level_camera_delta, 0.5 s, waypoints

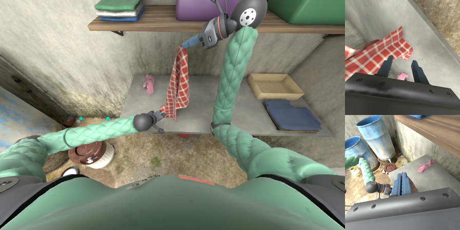R 53 219 491, -80 52 30, 34 -1 94, 2. L -74 614 410, 31 71 63, -80 55 -23, 50. Base. Head 0 55. Camera 1570, 0 82 57, 100 0 0

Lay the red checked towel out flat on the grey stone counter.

R500500500500500500501 L565549489526505552497 B500500500 E501500
